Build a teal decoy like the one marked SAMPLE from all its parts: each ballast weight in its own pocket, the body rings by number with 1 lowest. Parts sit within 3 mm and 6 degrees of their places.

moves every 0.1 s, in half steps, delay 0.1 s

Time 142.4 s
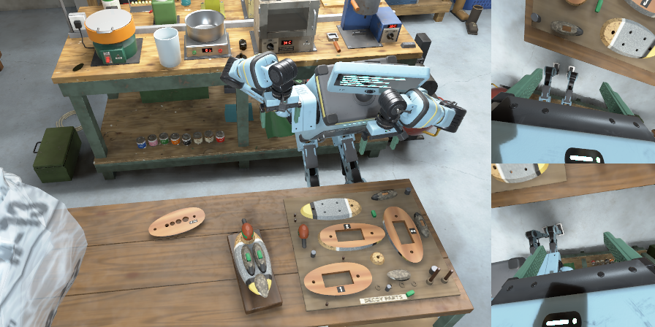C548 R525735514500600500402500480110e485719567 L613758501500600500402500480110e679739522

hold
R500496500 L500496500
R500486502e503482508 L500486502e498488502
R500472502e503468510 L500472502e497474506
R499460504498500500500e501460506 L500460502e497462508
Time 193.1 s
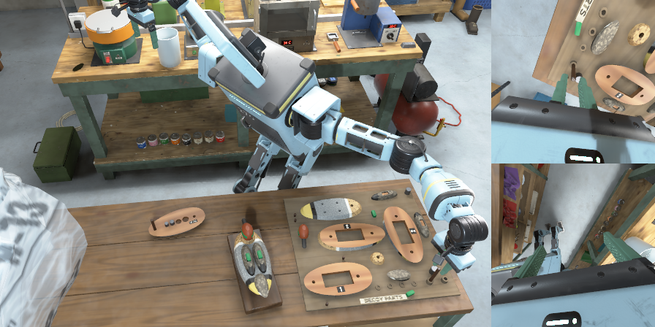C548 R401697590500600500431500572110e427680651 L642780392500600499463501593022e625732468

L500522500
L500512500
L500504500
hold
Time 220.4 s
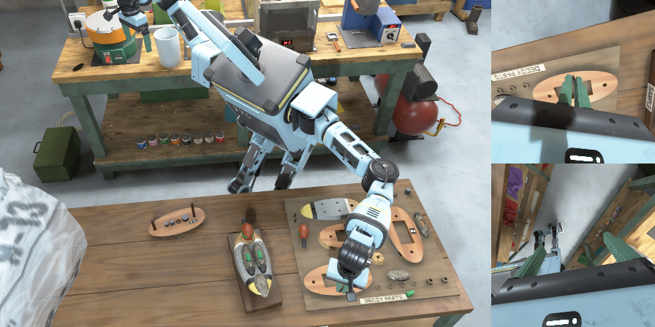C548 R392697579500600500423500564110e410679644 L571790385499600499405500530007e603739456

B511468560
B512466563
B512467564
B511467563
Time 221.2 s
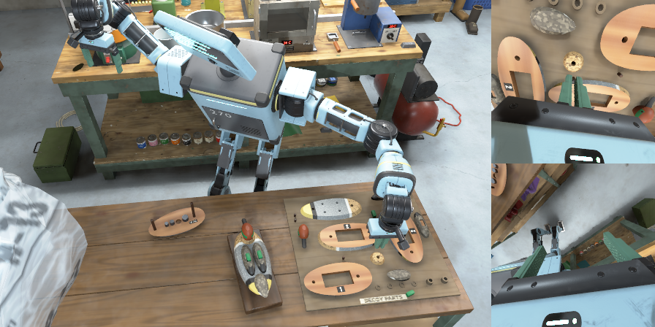C548 R370697542501600500405500532110e365679609 L606789423500600499400500495007e612739500

B504486527
B503492515
hold
hold
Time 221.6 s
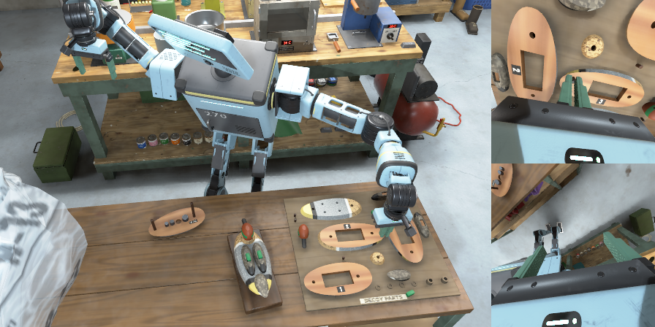C548 R368697536501600500404500527110e360679603 L610789429500600499401500490007e611739507

hold
hold
hold
hold
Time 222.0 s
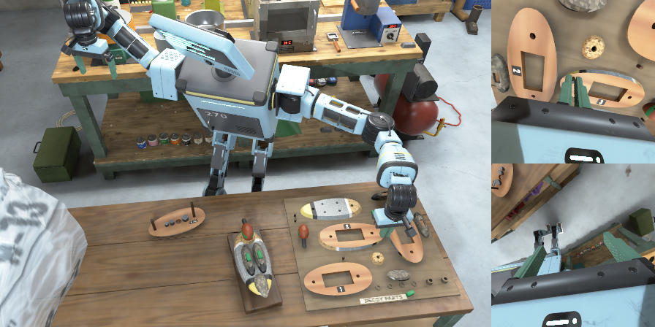C548 R369697536500600500404500528110e360679603 L610790429500600499401500490007e611739507

hold
hold
L495488507500506500500
L490476513500512500500
L485480518500520500500
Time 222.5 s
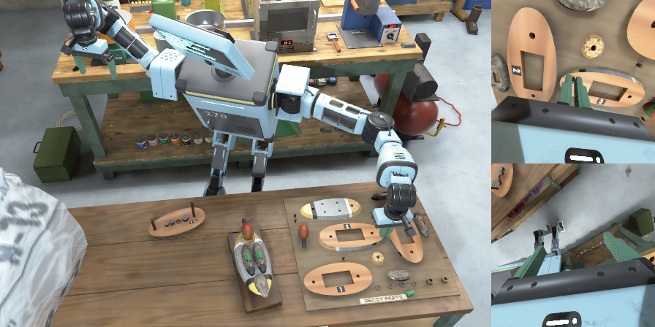C548 R369697536500600500404500527110e360679603 L610789430500600499400500492007e612738507

L483488522500526500500
L482494526500532500500
L482498528502534502500
L477500531502536502500
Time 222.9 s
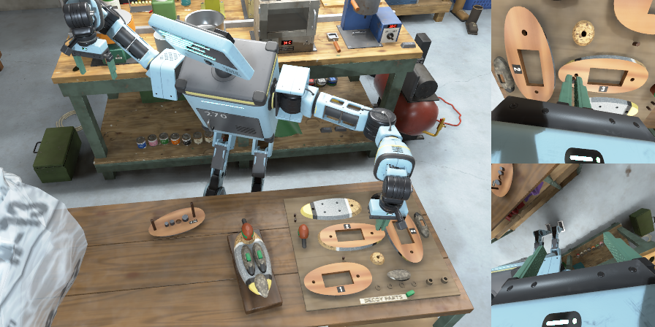C548 R369697536500600500404500527110e360679603 L606785435500600499401500514007e615737513

L475502533500536500500
L473504535500536500500
L473504537500536500500
L472504539500536500500
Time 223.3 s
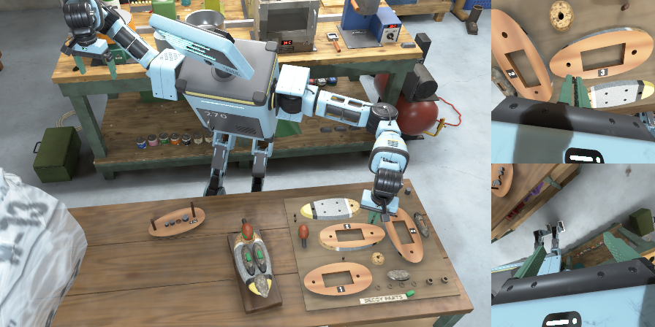C548 R369697536500600500404500527110e360679603 L601786442500600499407500537007e617736518

L472504539502536502500
L470502538502538502500
L470502538500538500500
L472504539500536500500
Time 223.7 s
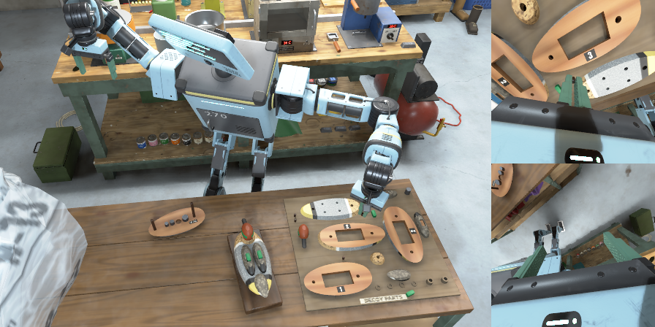C548 R369697536500600500404500527110e360679603 L595787450499600499421500562007e619734524

L472504539502536502500
L473504537502536502500
L473504537500536500500
L473504537500536500500
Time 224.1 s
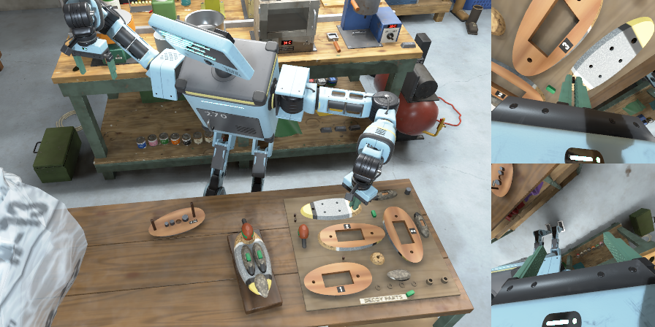C548 R369697536500600500404500527110e360679603 L589787459499600499442500581007e621733530

L473504535500536500500e505502519
L477506531500536502500
L480506527502536502500
L480508526502532500500
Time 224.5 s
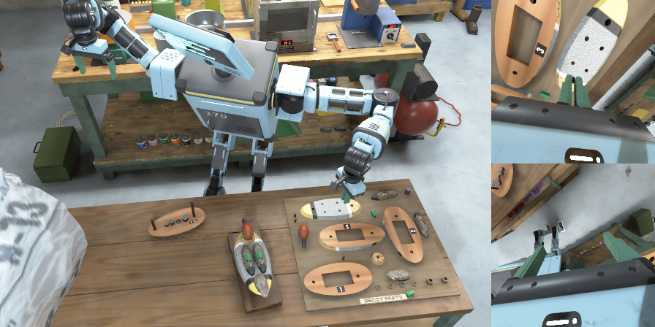C548 R369697536500600500404500527110e360679603 L583788466499600499467501594007e622732534

L483512522500526500500
L487520518500520500500
L490524515500514500500
L495516507500508500500
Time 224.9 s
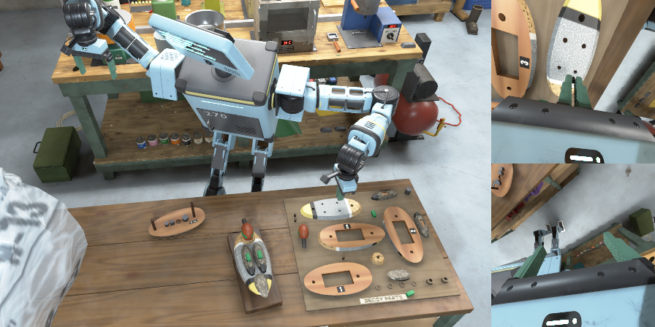C548 R369697536500600500404500527110e360679603 L579792472499600500488500599007e622732536

L497506504
hold
hold
hold
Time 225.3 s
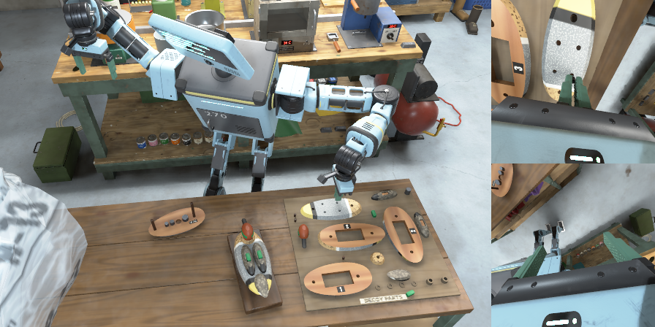C548 R369697536500600500404500527110e360679603 L578794472499600500490500600007e622732537

L502506498
L504514499
L502518498
L502516498498502500500
L502512498
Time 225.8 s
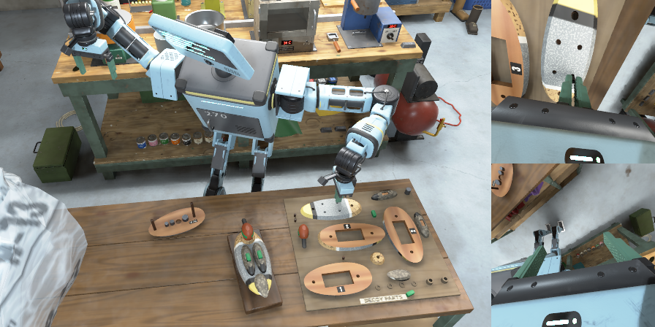C548 R369697536500600500404500527110e360679603 L579797472499600500491500600007e622732536

L502510500
L500512500
L500514500
L500512500
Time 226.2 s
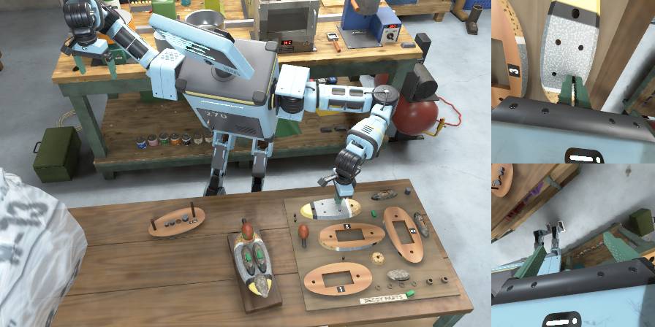C548 R369697536500600500404500527110e360679603 L579799472499600499491501600007e622732536

hold
hold
L500500500500500500514
L500500500500500500510
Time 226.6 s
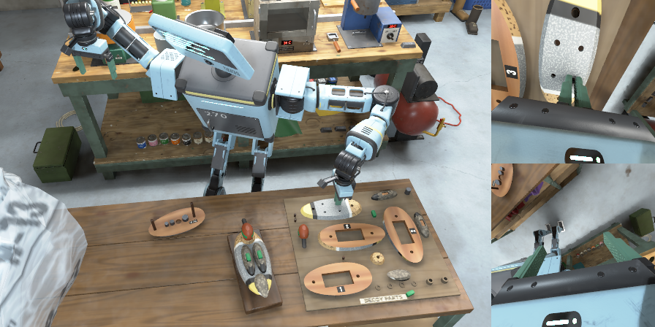C548 R369697536500600500404500527110e360679603 L579800472499600499491501600007e622732536

hold
hold
L500490500500498500500
L500474498500496500500
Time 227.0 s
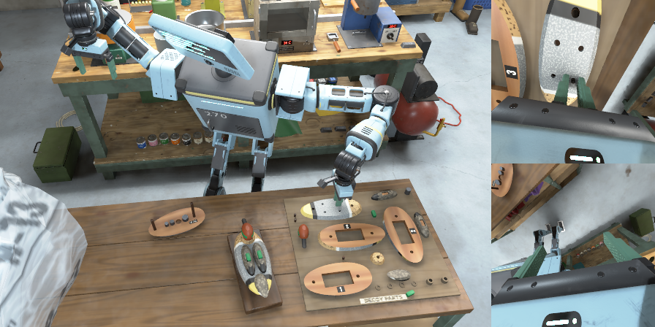C548 R369697536500600500404500527110e360679603 L579800472499600499491501600017e622732536

L499466490500492500500
L498470473500488500500
L497480461502480500500
L496490455502472500500
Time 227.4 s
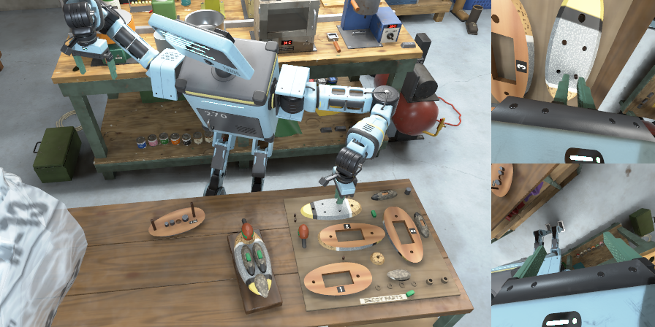C548 R369697536500600500404500527110e360679603 L579793468499600499483501599017e622732532

L497496451500466500503
L498496445500462498500
L496496441500462498500
L495498435498464500500
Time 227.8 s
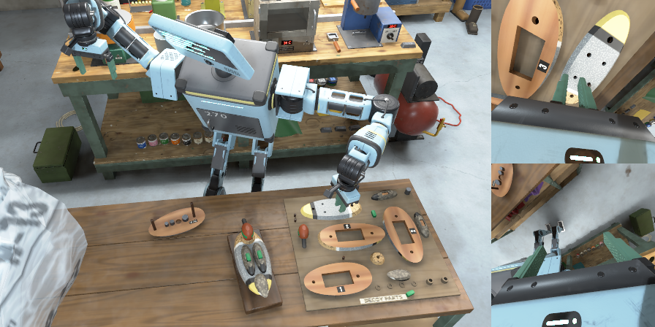C548 R369697536500600500404500527110e360679603 L578792459499600500461500592020e620735525

L497500435498464500500
L497498435500462500500
L497498435500462500500
L497498435500464500500
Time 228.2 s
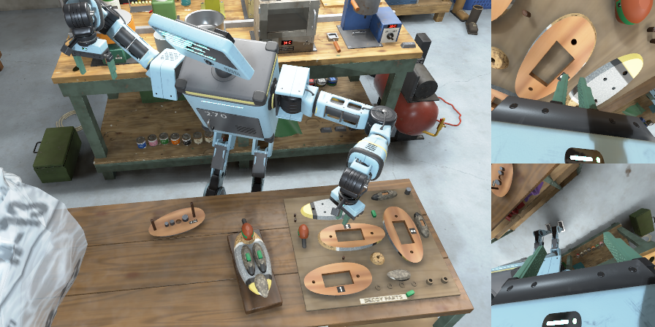C548 R369697536500600500404500527110e360679603 L578792444499600500437500578020e615738513

L495498435498464500500e470504451
L495498435498464498500
L497498437498464498500
L498502443500464500500
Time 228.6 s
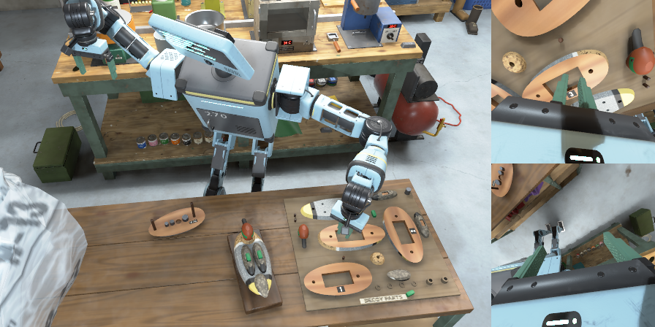C548 R369697536500600500404500527110e360679603 L576791428499600500416500554020e606740499

L497504451500466500500
L498506457498470500500
L499512465498474500500
L499520476498484500500
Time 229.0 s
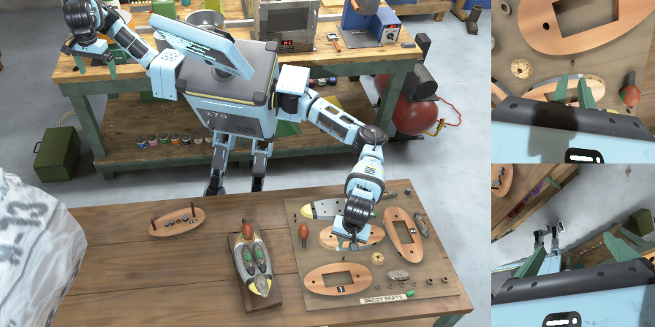C548 R369697536500600500404500527110e360679603 L576792419499600500406499534020e600742493

L498520484500492500500
L499512492500496500500
hold
L502502500
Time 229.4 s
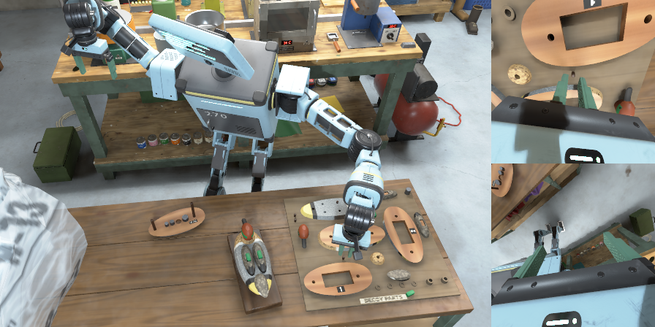C548 R369697536500600500404500527110e360679603 L576795415499600499403499525020e597743490

hold
hold
hold
L498510500
L498518500
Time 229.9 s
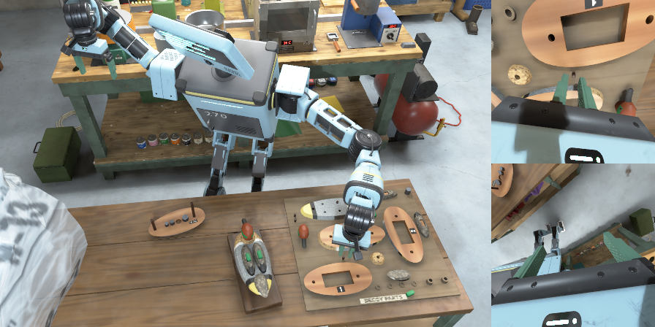C548 R369697536500600500404500527110e360679603 L576796415499600499403499526020e597743490

L498522500
L500520500
L500512500
L500506500498500498500
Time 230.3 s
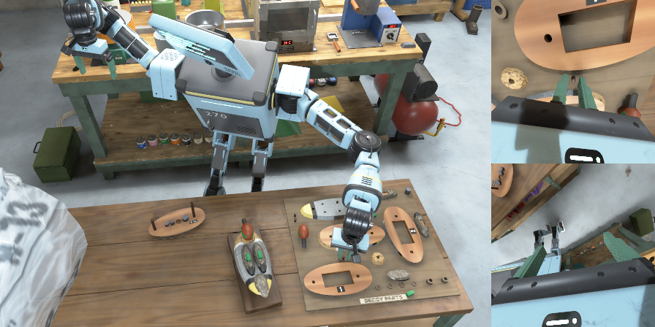C548 R369697536500600500404500527110e360679603 L576800415499600499403499526020e597745490

hold
L500500500
hold
L500500500500500500480
hold
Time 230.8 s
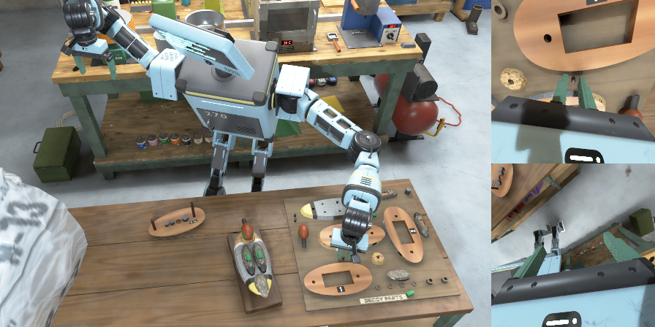C548 R369697536500600500404500527110e360679603 L575801415500600499403500526014e597745490

hold
hold
hold
hold
L500486500
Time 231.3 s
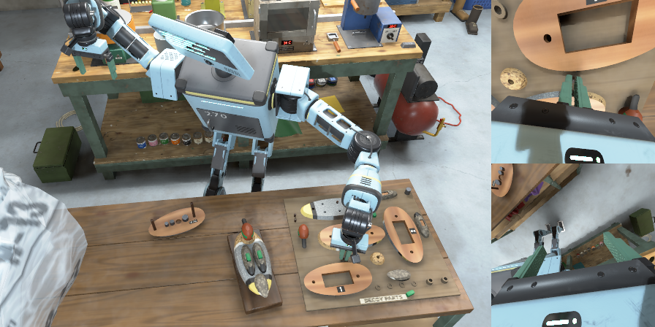C548 R369697536500600500404500527110e360679603 L575801415500600499403500526007e597745490

L500470502
L496454518500502500500
L493450537502504500500
L487464565502508502500e542480544
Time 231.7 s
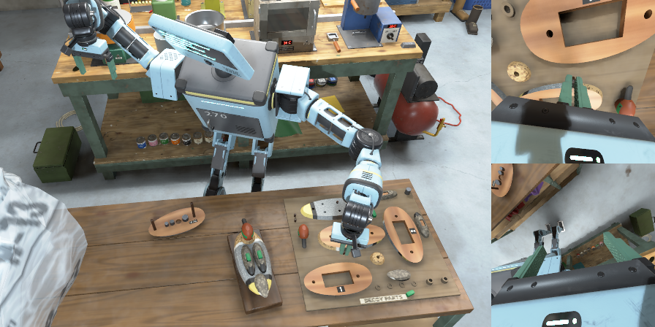C548 R369697536500600500404500527110e360679603 L575793417500600498404500527007e599743491

L482486586500510502500
L480500596500510500500
L480502598502510500500
L480502598504510501500
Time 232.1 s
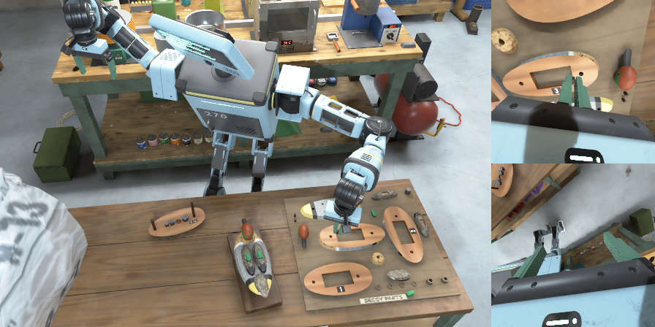C548 R369697536500600500404500527110e360680603 L571790439500600498406501534007e611739506

L480504596502510502500
L481512590502510502500
L483518578502508500500
L489522551502506500500
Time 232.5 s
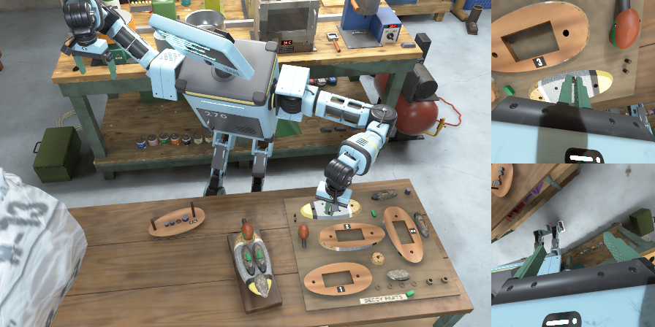C548 R369697536500600500404500527110e360679603 L567792458500600499409500541007e617737518

L495524523
L499516508
L500508502
L500502500
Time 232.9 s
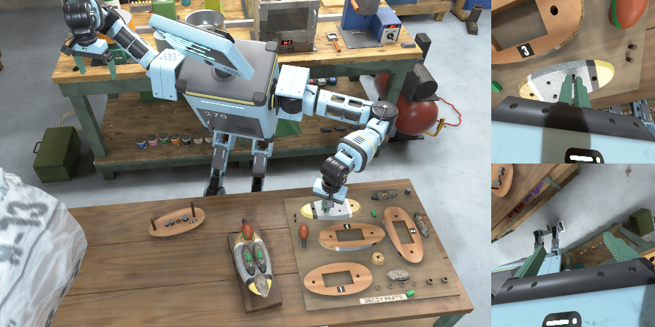C548 R369697536500600500404500527110e360679603 L566796461499600499409499542007e618737520

hold
hold
L500506500
L500510500
L500512502
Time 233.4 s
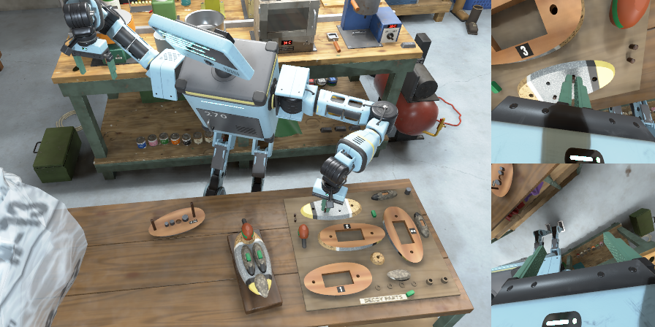C548 R369697536500600500404500527110e360680603 L566797461499600499409499542007e618737520

L500512502
L500512500
L500512500
L500508500
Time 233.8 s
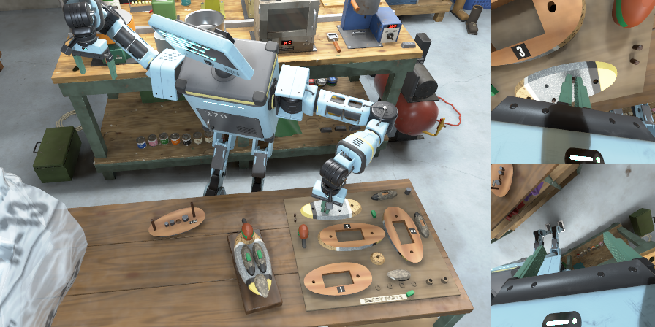C548 R369697536500600500404500527110e360679603 L566799462499600499409499542007e618737520

hold
hold
L500502500500500500514
L500502500500500500510
hold
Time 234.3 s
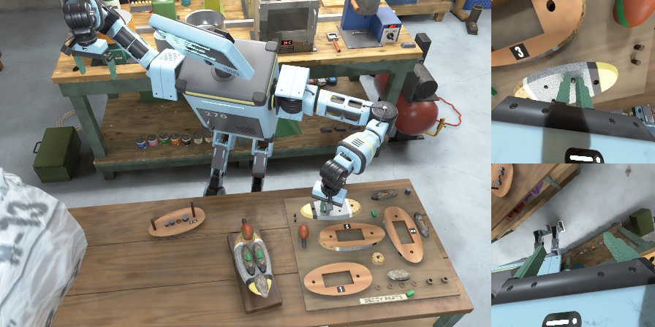C548 R369697536500600500404500527110e360680603 L566800462499600499409499542017e618737520

hold
L500492500
L500480500
L485476494
L456480486500500500503
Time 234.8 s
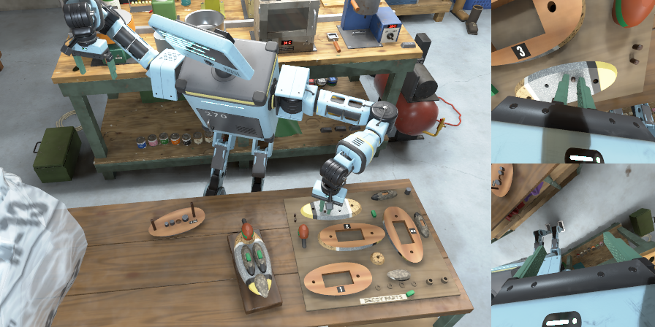C548 R369697536500600500404500527110e360679603 L566797461499600499409500542017e617737519

L430488478
L417494474e460516426
L415496474
L423498475
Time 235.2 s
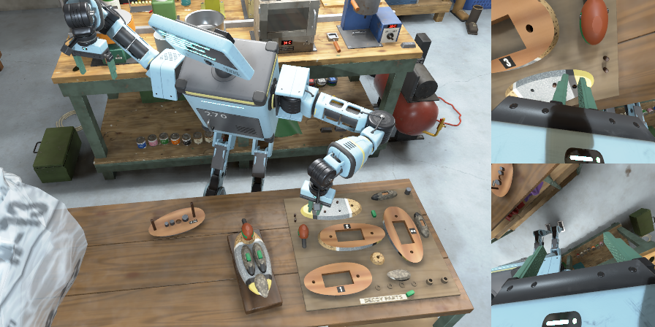C548 R369697536500600500404500527110e360679603 L550795457499600499409500542020e610741504

L438502481
L461508489
L481510493
L492506497
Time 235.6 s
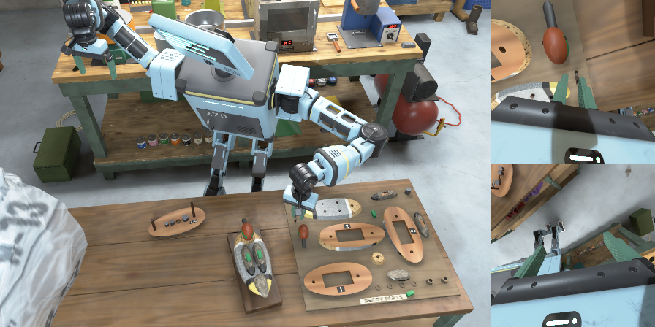C548 R369697536500600500404500527110e360679603 L539796453499600500409500542020e604743496

hold
hold
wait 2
L498510502
L498518502
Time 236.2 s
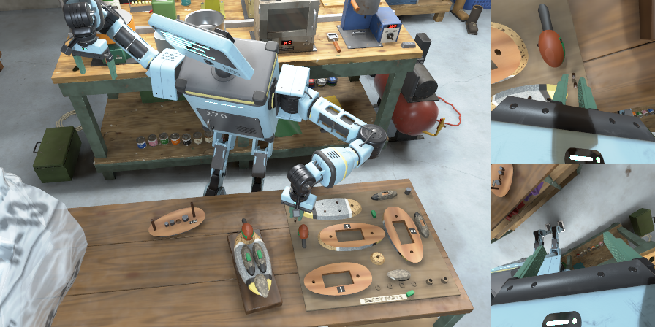C548 R369697536500600500404500527110e360679603 L538796453499600499409499542020e603744496

L500520502
L500518500500498500500
L500512500
hold
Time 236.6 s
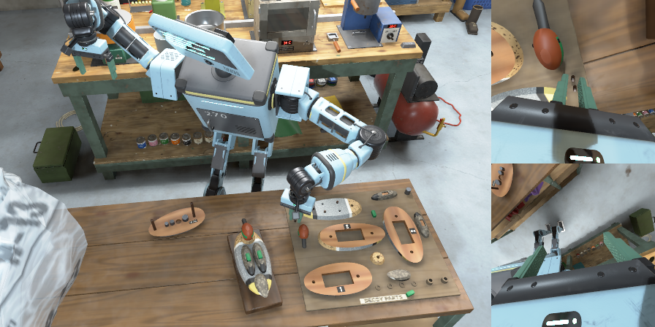C548 R369697536500600500404500527110e360679603 L538800453499600499409499541020e603745496

hold
L500500500500500500480
hold
hold
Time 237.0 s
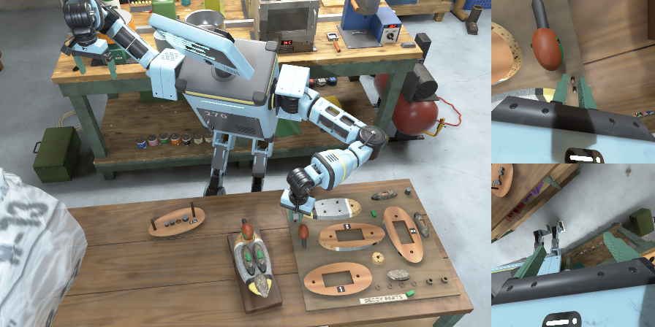C548 R369697536500600500404500527110e360679603 L538801453499600499409499541010e603745496

hold
hold
hold
L500486500500502500500
L502470500
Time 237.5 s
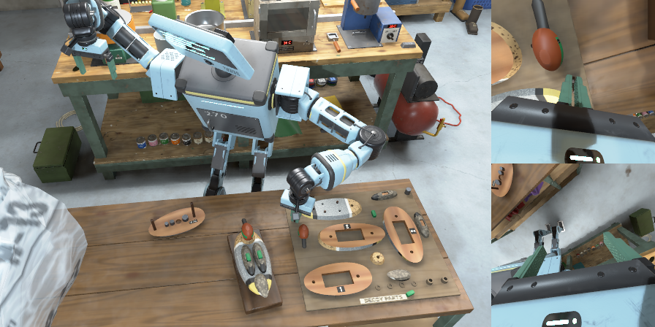C548 R369697536500600500404500527110e360679603 L538800453499600499409499542007e603745496

L512456502500506500500
L525452506500512500500
L549466513500520500500
L572484516500528500500
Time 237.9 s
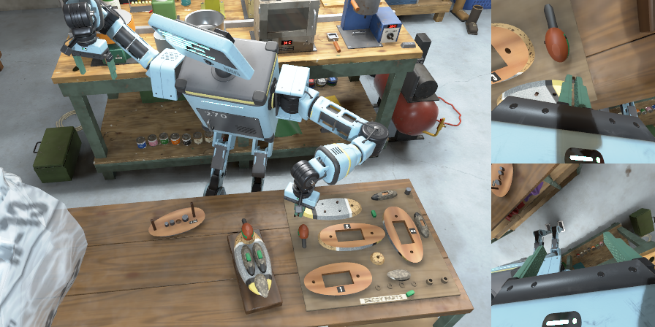C548 R369697536500600500404500527110e360679603 L542791454499600499412499548007e605742498

L588498520502530500500
L594502521502530500500
L596502523500530500500
L594502521498530498500
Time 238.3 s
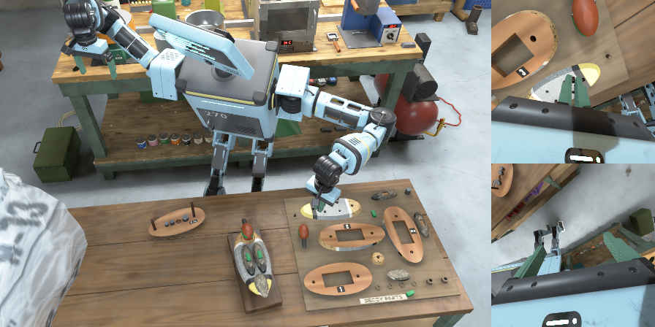C548 R369697536500600500404500527110e360679603 L561791459498600500425499566007e615738513

L584508520500528498500
L570516518500526500500
L545522510500518500500
L522524505500508500500
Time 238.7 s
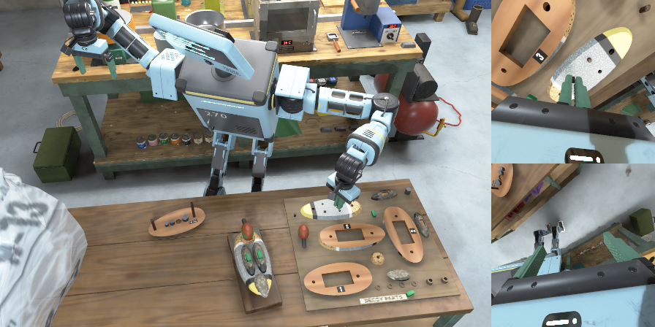C548 R369697536500600500404500527110e360679603 L579794463499600499441500581007e621733529

L508516501500504500500e504508503
L502506500
hold
hold
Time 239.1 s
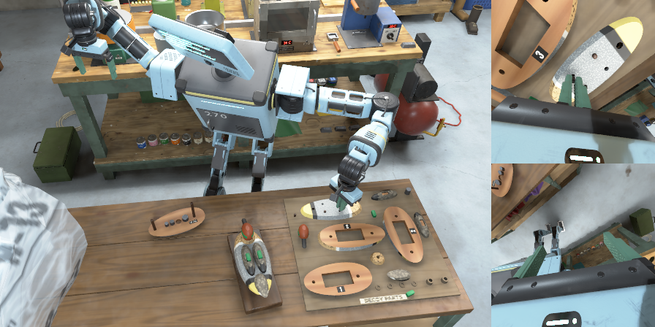C548 R369697536500600500404500527110e360679603 L580796463499600499442500582007e621734529

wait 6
L500506498
L500512498500500498500
L500514500
L500512500
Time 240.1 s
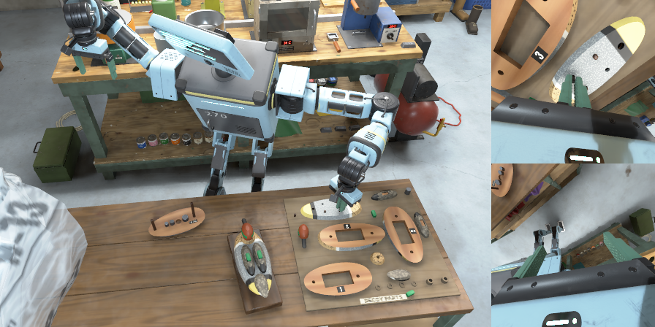C548 R369697536500600500404500527110e360679603 L580797463499600499442500582007e621734529

L500510500
L500510500
L500508500
hold
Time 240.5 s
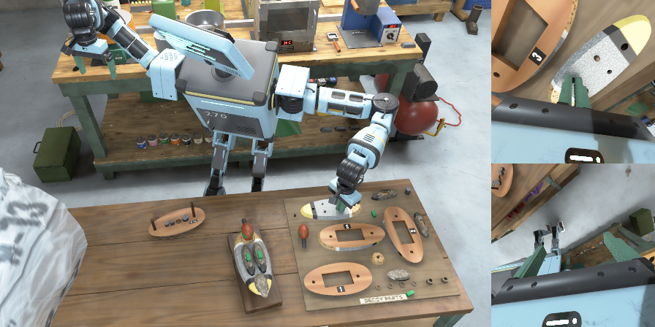C548 R369697536500600500404500527110e360679603 L580800463500600499442500582007e621734528

hold
L500502500500500500514
L500502500500500500510
hold
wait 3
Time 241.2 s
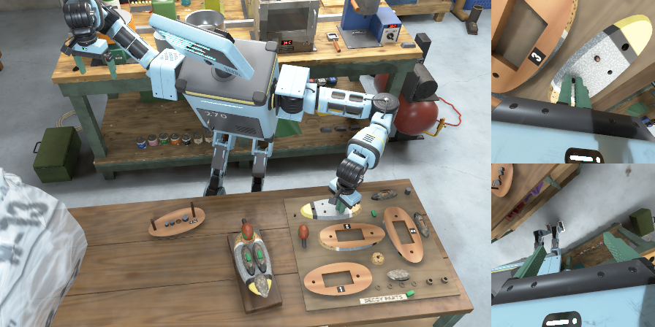C548 R369697536500600500404500527110e360679603 L580800463500600499442501582015e621734528

L500492500
L500476500
L484466498500506500500
L456464496500512500500
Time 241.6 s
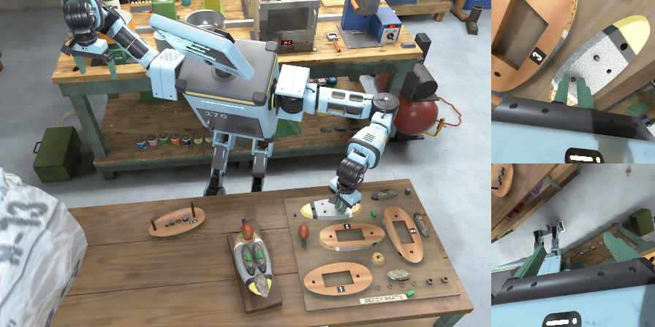C548 R369697536500600500404500527110e360679603 L580797463500600499443501582017e621734528

L428474494500518500503
L406486491500520500500
L396494490500522502500
L396498490502522502500
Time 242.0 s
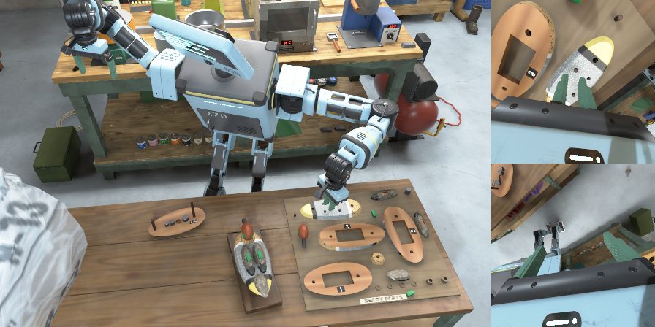C548 R369697536500600500404500527110e360679603 L566792461500600499453501588020e618736519

L402502490500522500500
L408506493500522500500
L428514494500518500500e461510444
L458522496500512500500e476506468
